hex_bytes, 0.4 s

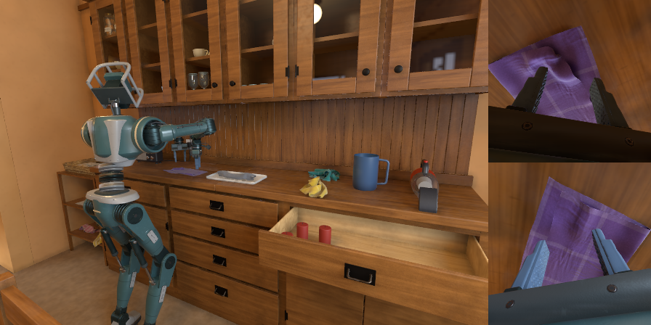R -322 372 1759, 0 100 0, -2 0 -100, 56. L -470 347 1886, 0 100 0, 96 0 29, 54. Base. Camera 599, -1 20 98, 100 3 0

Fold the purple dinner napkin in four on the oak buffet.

8997B87C17FA7FF4D27EA84E8798167FC7FCB57818800800800
